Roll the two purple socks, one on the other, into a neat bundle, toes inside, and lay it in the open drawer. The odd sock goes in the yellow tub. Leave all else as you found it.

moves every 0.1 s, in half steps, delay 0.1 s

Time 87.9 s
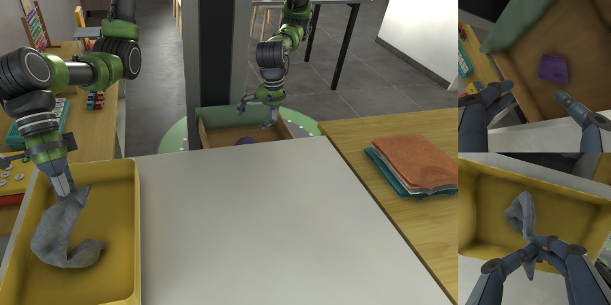C539 R426620359500600500447500585000t500497639i512508644m488507644e431590459 L527647475459589520581545461066t500542645i512459647m488459647e566595555

R488608559500502500500t500512494i500486494m500487494
R489600555t500497502i500499500m500500499
R492582546500502500500t500485505i500510502m500510502
R494562538t500484506m500510502
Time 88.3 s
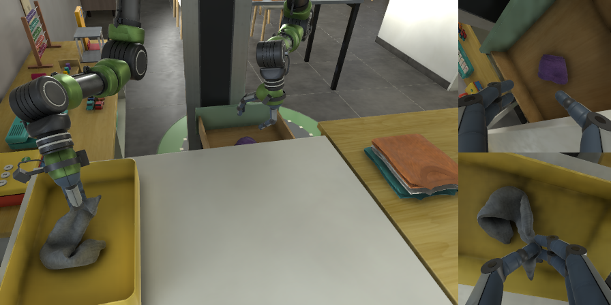C539 R424637368500600500448500586000t500497640i512508645m488507644e432596470 L527647475459589520581545461066t500542645i512459647m488459647e566595555

R496540525t500477505i500517502m500517503
Rt500487502i500511501m500512501
Rt500493500m500508500
Rm500502500
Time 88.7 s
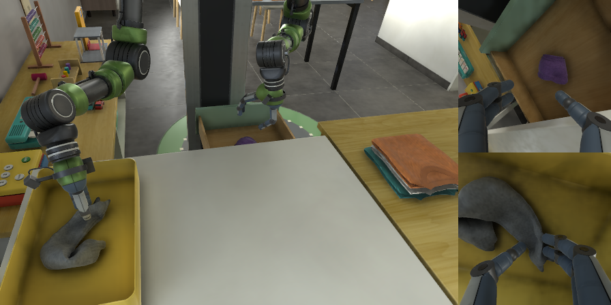C539 R424645372500600500449500586030t500475646i512522647m488522647e433598475 L527647475459589520581545461066t500542645i512459647m488459647e566595555

hold
Rt500496500i500504500m500504500
Rt500494500i500506500m500506500
hold
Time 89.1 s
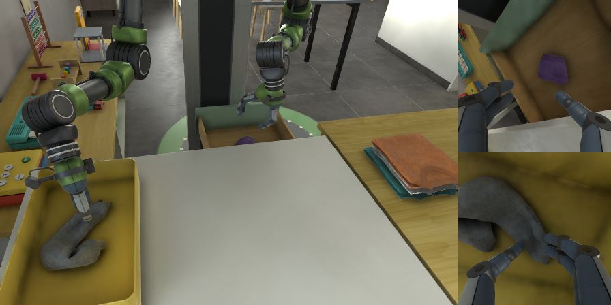C539 R424646373500600500449500586034t500474645i512525647m488525647e433598475 L527647475459589520581545461066t500542645i512459647m488459647e566595555

hold
R501496504t500497500i500504500m500504500
R501488508t500494500i500506500m500507500
R503474516t500496500i500504500m500504500
